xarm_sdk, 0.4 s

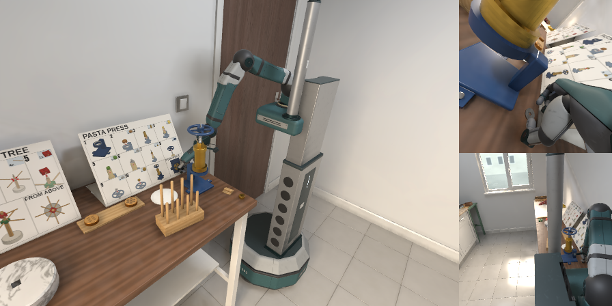R 241 554 869, 6 -2 -100, 25 97 0, 21, tips 17 22 106, 17 72 107, 6 43 74. Base. Camera -586 1224 1528, 58 -68 -45, -73 -68 8
arm.set_servo_cartesian([240.9, 553.8, 869.0, -179.8, 3.6, 165.5])
arm.set_gripper_position(184)
arm.move_thumb(16.9, 21.8, 106.2)
arm.move_index(16.8, 71.8, 107.1)
arm.move_middle(6.4, 43.4, 74.4)
base.move(0.0, 0.0, 0.0)

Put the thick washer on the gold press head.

arm.set_servo_cartesian([242.1, 553.8, 854.8, -179.8, 4.2, 166.0])
arm.move_thumb(16.6, 22.0, 105.9)
arm.move_middle(6.3, 42.9, 74.1)
